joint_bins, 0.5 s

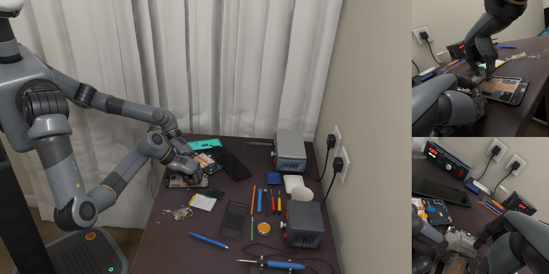R joints -12 39 -25 120 -18 -82 88, 457 -341 764, 15 -9 -98, 63 -76 17, 10, tips 17 28 124, 25 65 125, 6 44 75, -13 40 67. L joints 45 2 -56 65 78 -48 -28, 475 -232 732, -28 -29 -92, -25 94 -22, 0, tips 36 -78 95, 30 -110 121, 6 -40 65, -13 -37 59. Torso joints 610. Camera -87 -1131 1620, 50 66 -57, 79 -61 0

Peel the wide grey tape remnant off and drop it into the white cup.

127 125 125 130 125 123 130 0 128 135 127 127 120 127 128 128 128 128 128 128 128 128 128 128 128 128 128 0 128 128 128 128 129 127 128 128 128 128 128 128 128
